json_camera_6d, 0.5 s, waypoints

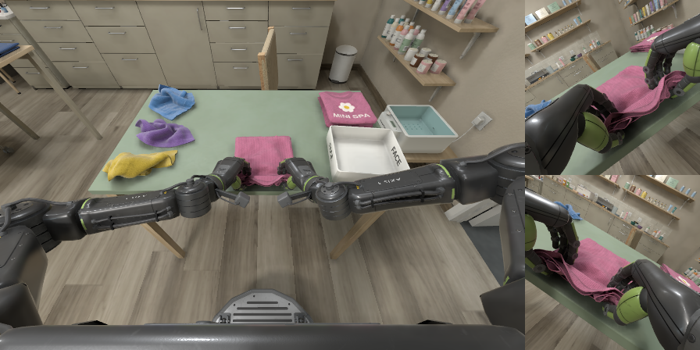R 64 11 627, -29 28 92, -16 -96 24, 22, tips 15 30 124, 21 68 125, 4 67 125, -12 66 122, -28 68 109. L -53 10 625, 30 29 91, -20 95 -24, 26, tips 16 -25 124, 21 -66 125, 4 -67 125, -13 -66 122, -28 -68 109. Base. Head 0 52. Camera 521, 0 -62 -79
{"right": {"position": [0.064, 0.011, 0.627], "rotation": [-0.943, 0.076, -0.323, -0.160, -0.957, 0.240], "gripper": 0.022, "thumb": [0.015, 0.030, 0.124], "index": [0.021, 0.068, 0.125], "middle": [0.004, 0.067, 0.125], "ring": [-0.012, 0.066, 0.122], "little": [-0.028, 0.068, 0.109]}, "left": {"position": [-0.053, 0.010, 0.625], "rotation": [0.932, 0.108, -0.346, -0.198, 0.951, -0.236], "gripper": 0.026, "thumb": [0.016, -0.025, 0.124], "index": [0.021, -0.066, 0.125], "middle": [0.004, -0.067, 0.125], "ring": [-0.013, -0.066, 0.122], "little": [-0.028, -0.068, 0.109]}, "base": [0.000, 0.000, 0.000], "head": [-0.001, 0.906]}

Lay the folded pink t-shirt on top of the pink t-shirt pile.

{"right": {"position": [0.065, 0.013, 0.629], "rotation": [-0.946, 0.067, -0.317, -0.164, -0.943, 0.291], "gripper": 0.000, "thumb": [0.017, 0.051, 0.118], "index": [0.021, 0.056, 0.122], "middle": [0.004, 0.062, 0.124], "ring": [-0.012, 0.061, 0.122], "little": [-0.027, 0.063, 0.109]}, "left": {"position": [-0.054, 0.014, 0.627], "rotation": [0.936, 0.103, -0.337, -0.206, 0.936, -0.285], "gripper": 0.000, "thumb": [0.017, -0.047, 0.118], "index": [0.021, -0.054, 0.122], "middle": [0.004, -0.060, 0.123], "ring": [-0.013, -0.061, 0.122], "little": [-0.028, -0.062, 0.109]}, "base": [0.000, 0.000, 0.000], "head": [-0.002, 0.906]}
